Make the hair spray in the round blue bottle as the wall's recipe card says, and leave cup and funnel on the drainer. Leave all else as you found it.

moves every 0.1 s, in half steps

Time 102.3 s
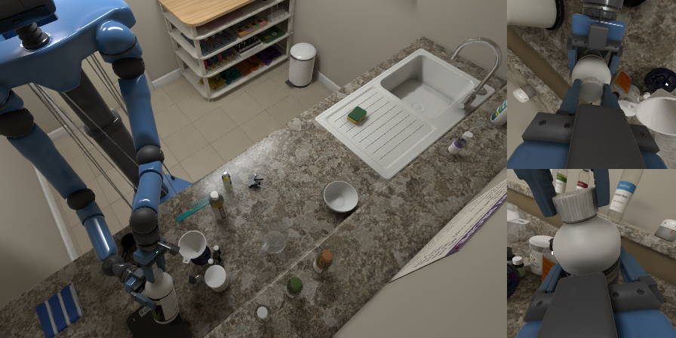C558 R414757285591498458462453421089e314751375 L411739298495587451543546577041e394715400

hold
L499498504503460522500
L498498503504420545500
L498498503507408552500
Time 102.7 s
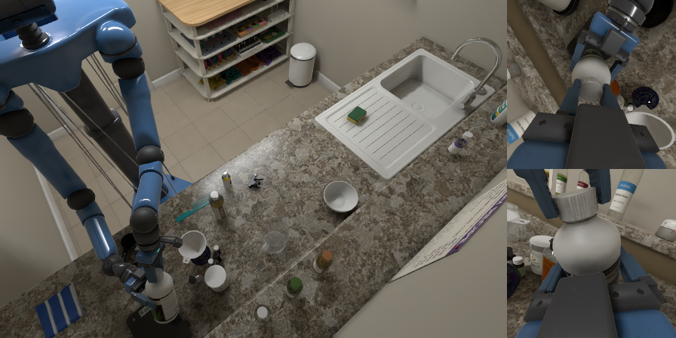C558 R414757286591498458462453420089e314751375 L410739298495587450500550587041e394716400

L499498504507408552500
L499498504508408553500
L499498504508408553500
L499498504510408554500
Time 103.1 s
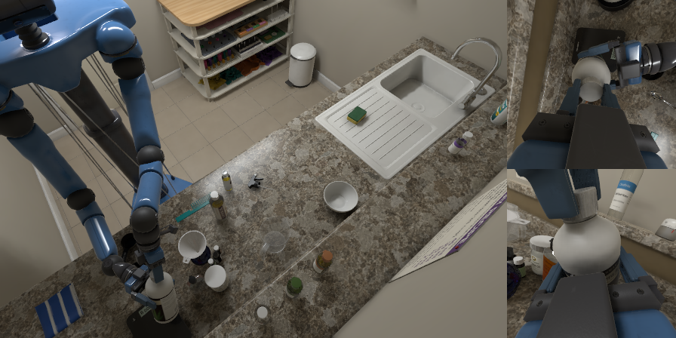C558 R414757286591498458462453420089e314751375 L411739297495586449428532561041e394716400

L498498506510408554500
L497498508510410554500
L497498508510410554500
L497498508510410554500
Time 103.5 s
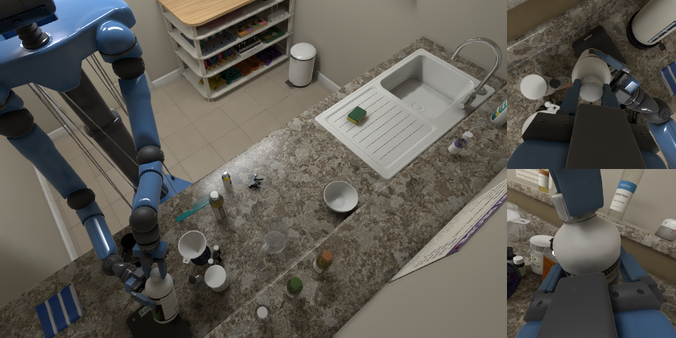C558 R414757286591498458462453420089e314751375 L411739298497586449400495498041e394716400

L495498506509410556500
R498496499498500499500 L495498506509410556500
L496498505509410556500
R501496498 L496498505509408556500
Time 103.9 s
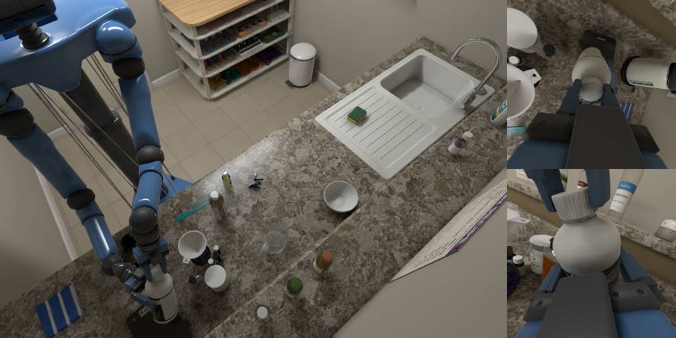C558 R414757286591498458462452421089e314751375 L411739298496587450435460436041e394716400

L496496505507408555500
L495496506507410555500
L495496506507410555500
L495496504507408555500
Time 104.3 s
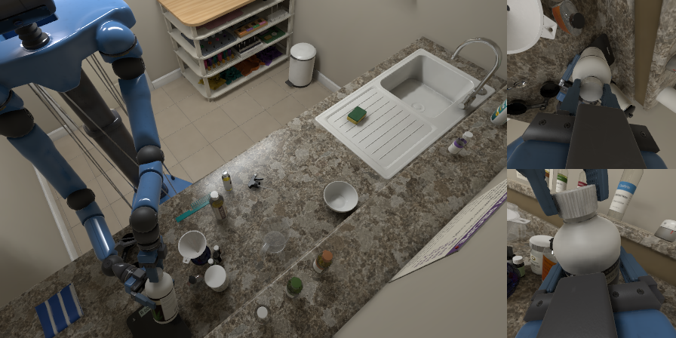C558 R414757285591498458462452421089e314751375 L411739298496587451510451413041e394716400

L495496504507408555500
L498498503505408554500
L498498503504416548500
L498498503503448530500
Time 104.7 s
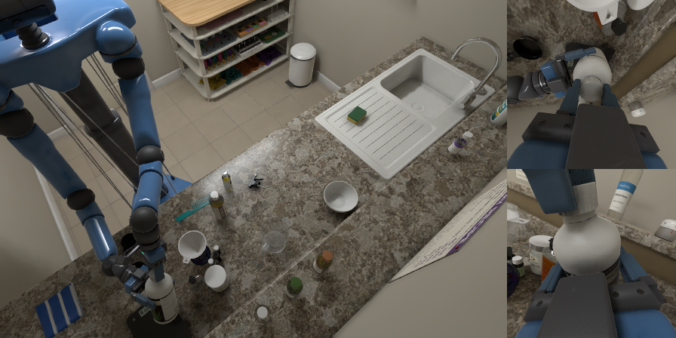C558 R414757285591498458462453421089e314751375 L411739298495587451574471440041e394715400

L498498503502482511500
hold
L499498502500500500500
L498498503
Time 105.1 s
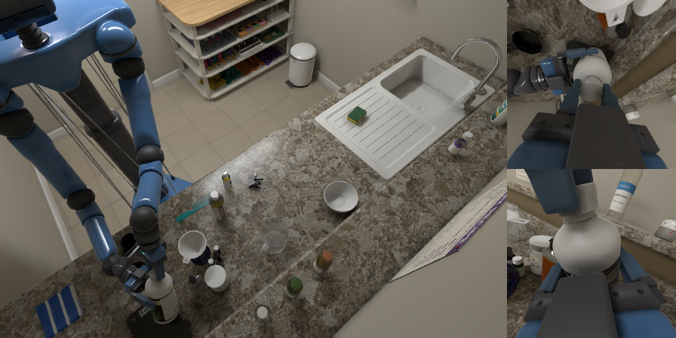C558 R414757285591498458462453421089e314751375 L411739298495587451577472443041e394715400

L498492506
L497484510
L499474514500506497500
L499468519499514492500
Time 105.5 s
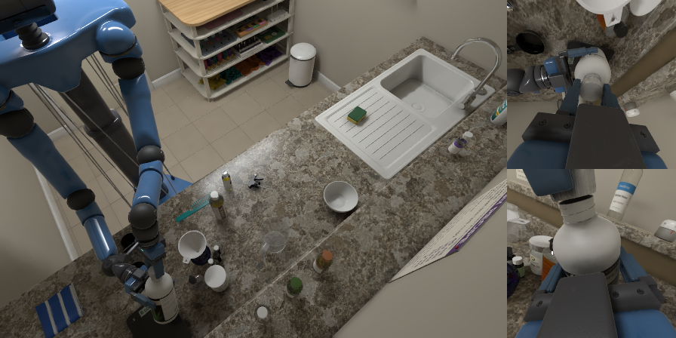C558 R414757285591498458462453421089e314751375 L411735300495587451575471440041e394716400

L501470516498538479500
L502478511496564465500
L501482508495574459500
L500484507495576456500
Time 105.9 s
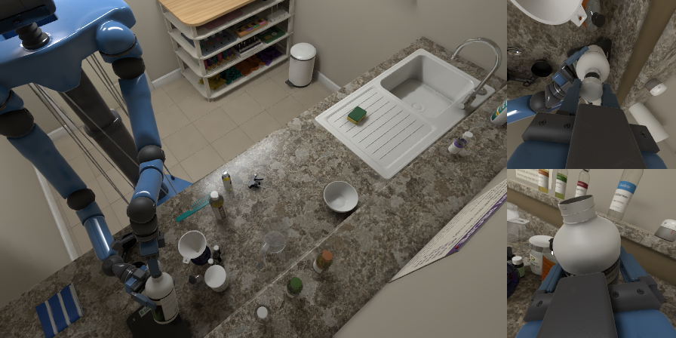C558 R414757285591498458462453421089e315751375 L411731303495587451530455416041e395716400

L500482507495576456500
L498482509498576456500
L498482509498576456500
L500482507495578456500
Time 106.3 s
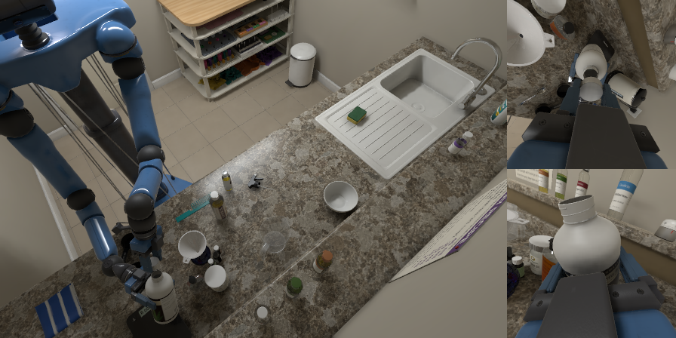C558 R414757285591498458462453421089e315751375 L411727304495587451464453420041e395715400

L500484507495578456500
L501484508496576458500
L498482509496576458500
L498482509495576456500
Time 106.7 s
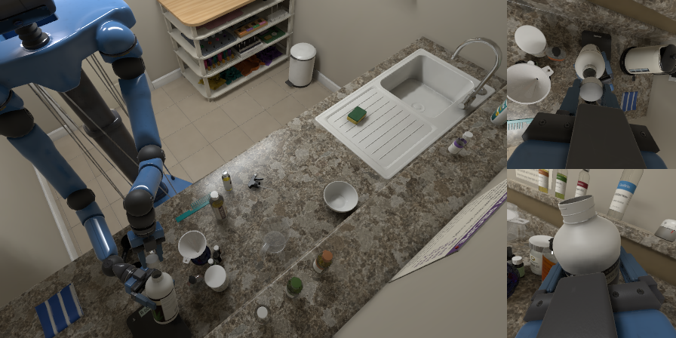C558 R414757285591498458462453421089e315751375 L411723305495587451414472458041e396714400

L498484509495576456500
L500484507495572459500
L500486507498556469500
L499490504498538479500
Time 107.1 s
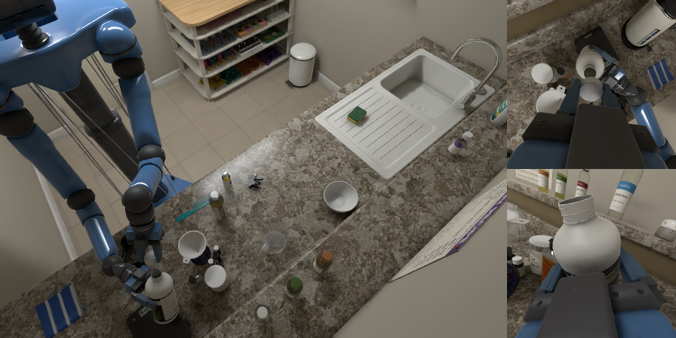C558 R414757285591498458462453421089e315751375 L411721306495587451400497505041e396714399

L499494502498518489500
hold
hold
L498498503500500500500
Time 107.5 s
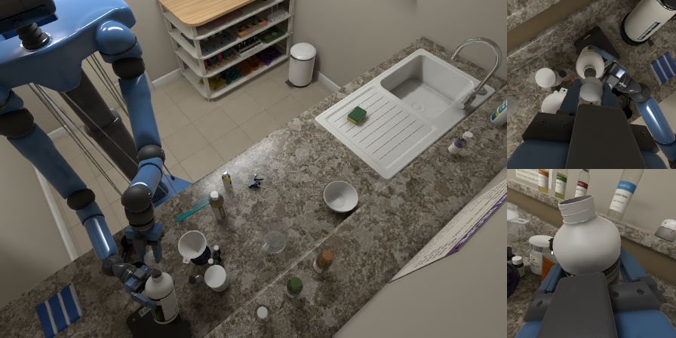C558 R414757285591498458462453421089e315751375 L411720306495587451400500509041e396714399

R495494504
R480496507500506503500
R459498512502514504500
R435496517502522507500
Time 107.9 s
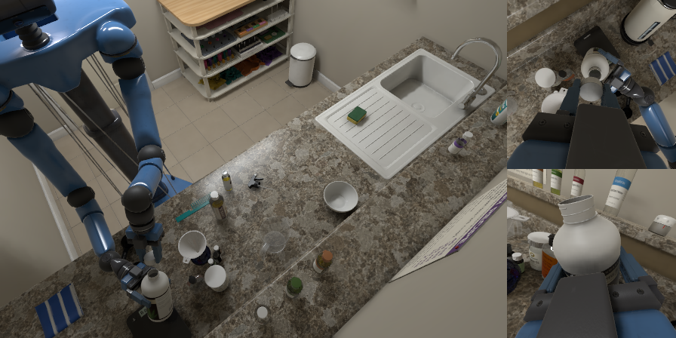C558 R408758287587502451458453423089e311753379 L411721306495587451400500509041e396714399

R416492523501528508500
R408492524502530507500
R408492524504530508500
R409492523503530510500 L499502504
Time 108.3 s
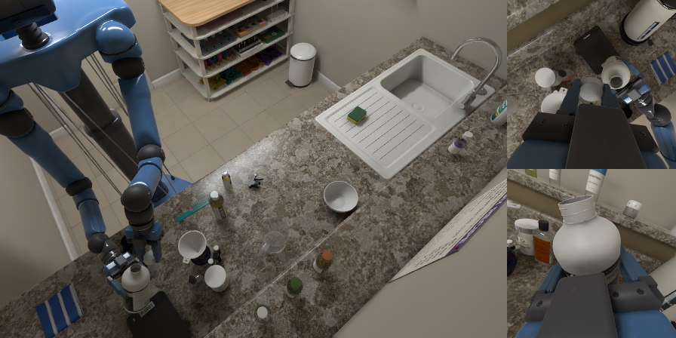C558 R388757292573510433445452432089e300760394 L411720307495587451400500509041e396714399

R408494524503530510500 L493514510
R407498529503532510500 L487528515498498499500
R410500535505534511500 L474548528498494499500
R411502544505536511500 L463568540497492500500
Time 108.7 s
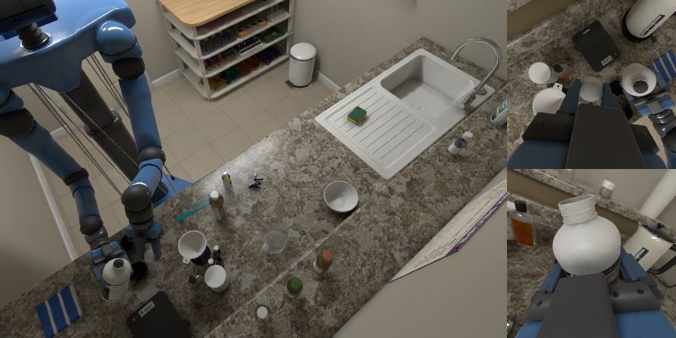C558 R367758298553519418434449445089e291763408 L407729311497587450400500506041e393721403

R416508557505538511500 L456582547497492500500
R423514568505540514500 L453586550497492500500
R433518577505542514500 L455586551497492500500
R443522585505542514500 L456588550497490500500
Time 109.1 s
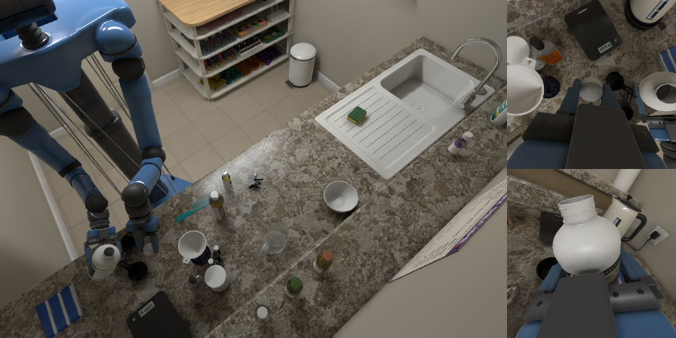C558 R351761314523527407425444465089e280762420 L397748322500585448400500500041e386739417

R451526593507540515500 L456588547497490500500
R454526600507540515500 L454588548498492499500
R457528600505540516500 L454588548497492500500
R459530596504538518500 L454586548497490500500
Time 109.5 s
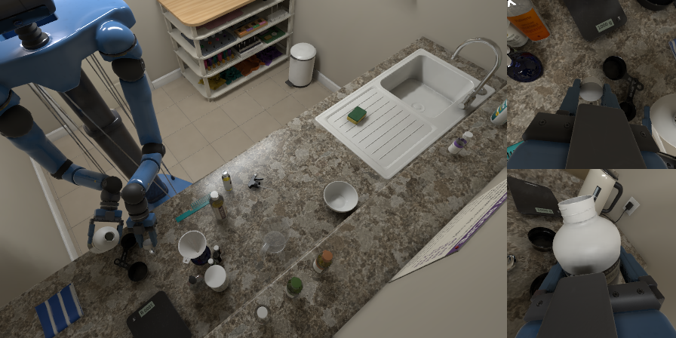C558 R341767335491532406424437486089e272761418 L387768332504584446400500493041e379751434

R465532578505528521500 L456586550497490500500
R470532555507516525500 L457586548497492500500
R473534530509506532500 L463570540497494500500
R477536511511496535500 L474550528498496499500
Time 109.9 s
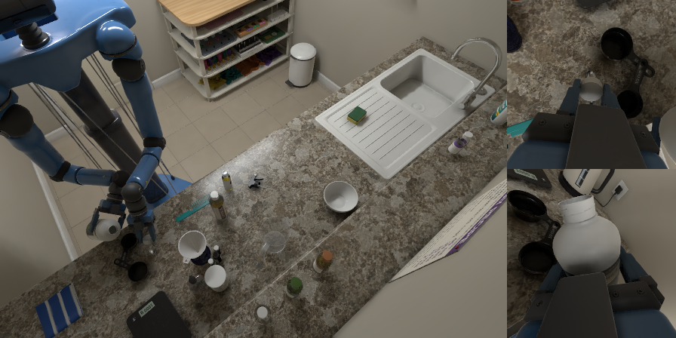C558 R335774346475533409436424489089e271761415 L378784342507583445401500487041e374758449

R480536500511490535500 L487526515
R481534499510488537500 L494510505500498500500
R484526498510486537500
R486516495511486535500
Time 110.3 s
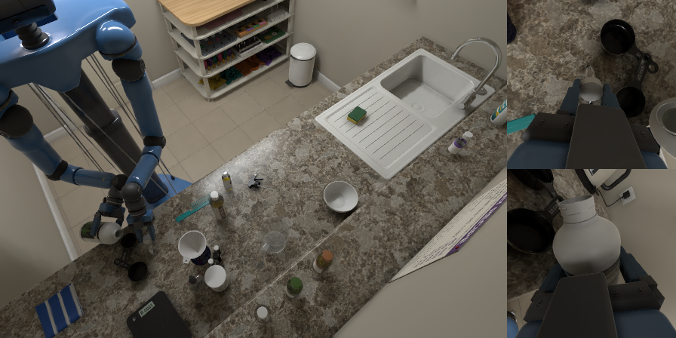C558 R331781345475534409460411478089e268760416 L377787343508583445401500486041e374759452

R491506496509490529500
R494500498505494521500
R497498500502496514500
hold
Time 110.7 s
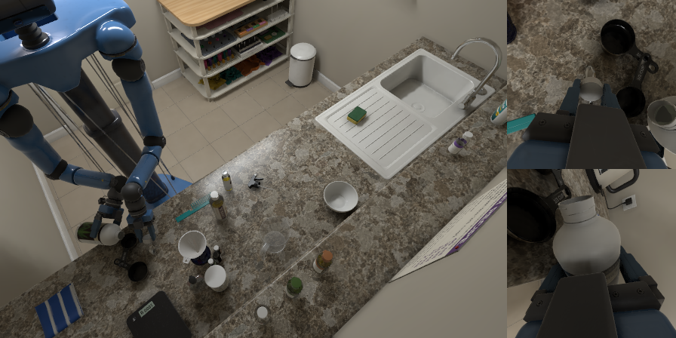C558 R330781344475534409473408473089e267760417 L377787343508583445401500486041e374759452

R499498502
hold
hold
hold
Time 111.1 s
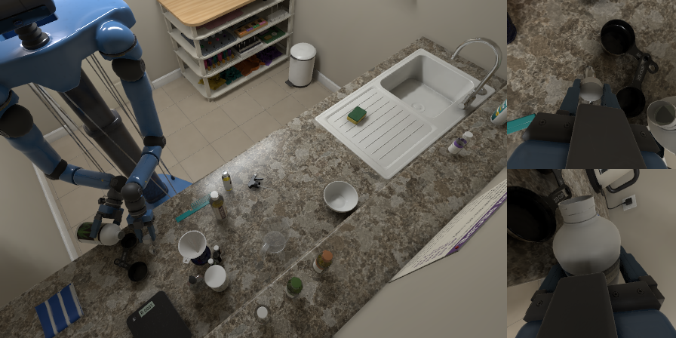C558 R330782344475534409473408473089e267760417 L377787343508583445401500486041e374759452

hold
R500496500500500503500
hold
hold
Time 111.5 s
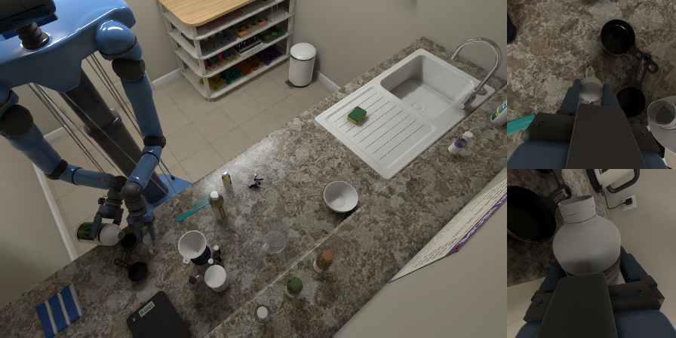C558 R330781344475534409474407473089e267760417 L377787343508583445401500486041e374759452

R500498503
hold
hold
hold
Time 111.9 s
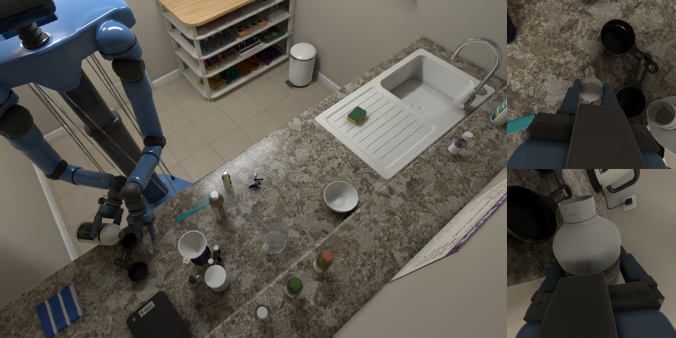C558 R330781344475534409474407473089e267760417 L377787343508583445401500486041e374759452

hold
hold
hold
hold
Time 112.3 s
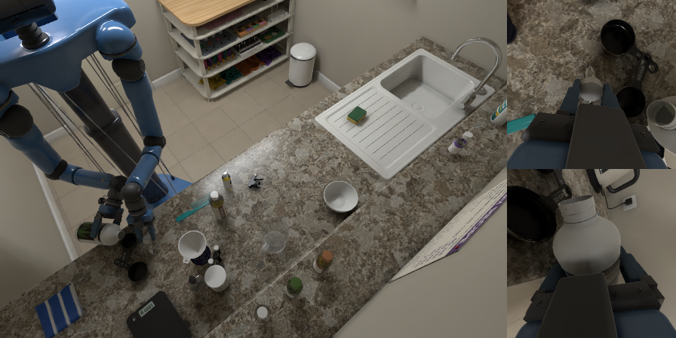C558 R330781344475534409474407473089e267760417 L377787343508583445401500486041e374759452

R493492500499500494500 L492498501502494507500
R486488499498502486500 L481498499505488516500
R475482497495502476500 L467496498510480527500
R468474496494502468500 L457494498513472537500
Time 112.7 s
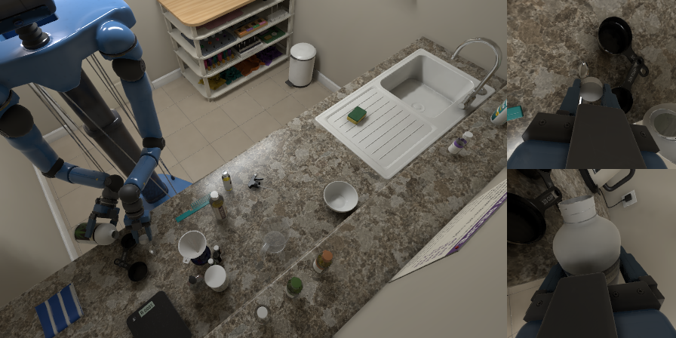C558 R326779343479535409460412475089e263759419 L372786342501587450405486473041e373758449

R464470496493502465500 L450492498512470541500
R462470494492504464500 L450492498514470542500
R464470496492504464500 L450490498514468542500
R466472495492502467500 L451492496514468542500
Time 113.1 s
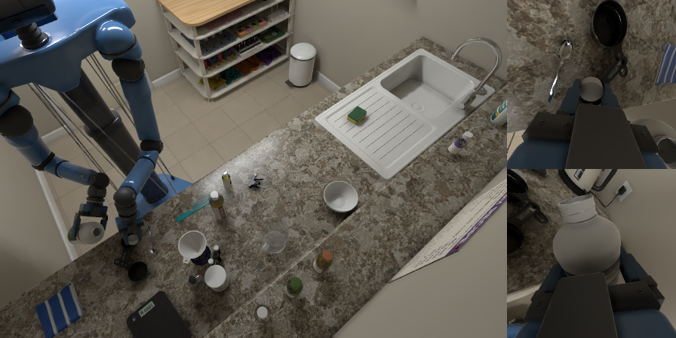C558 R318773342488535407436426480089e252754426 L361785341484589457423462449041e373756443

R474478498493502475500 L454494496513472539500
R483484500496502485500 L458496496513474537500
R493490500 L467504498510480527500
L480514497504486518500
